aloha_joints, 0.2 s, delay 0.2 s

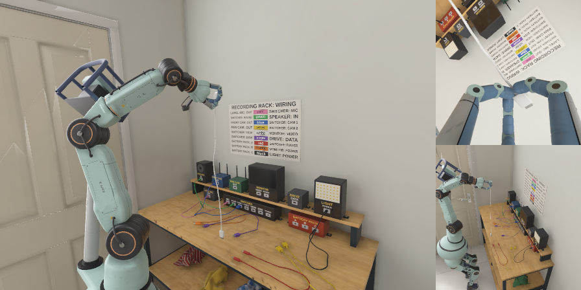R joints 44 -30 84 48 65 -63, 368 -74 667, 91 1 -41, 37 41 83, 5, tips 0 2 132, 15 8 132, -11 6 131. Torso joints 233. Base. Camera -327 -722 628, 72 68 -15, 68 -73 -5
[0.765, -0.515, 1.470, 0.840, 1.135, -1.101, 0.04, 0.000, 0.002, 0.132, 0.015, 0.008, 0.132, -0.011, 0.006, 0.131, 0.233, 0.000, 0.000, 0.000]

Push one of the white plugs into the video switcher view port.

[0.788, -0.513, 1.473, 0.860, 1.147, -1.119, 0.01, 0.000, 0.004, 0.130, 0.011, 0.006, 0.130, -0.009, 0.005, 0.130, 0.233, 0.000, 0.000, 0.000]
